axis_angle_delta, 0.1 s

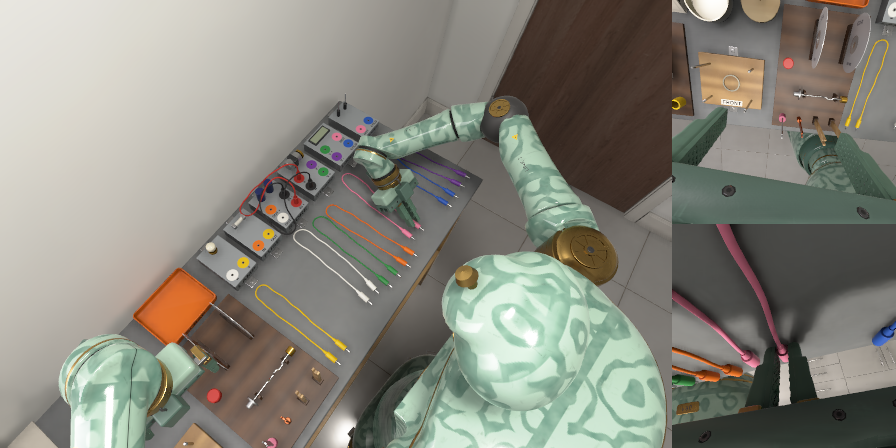R 401 -283 17, -70 -1 -71, 1 -100 0, 11. L 416 328 314, 0 0 -100, 0 -100 0, 110. Base. Camera 215 219 974, 30 -34 -89, -74 -67 0

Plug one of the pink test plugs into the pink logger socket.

right position: 0.7 -0.1 2.4; rotation: 0.06 -0.90 0.44 8.5; gripper: 0.0
left position: 0.0 0.0 0.0; rotation: 0.11 -0.95 0.31 0.1
base: 0.0 0.0 0.0
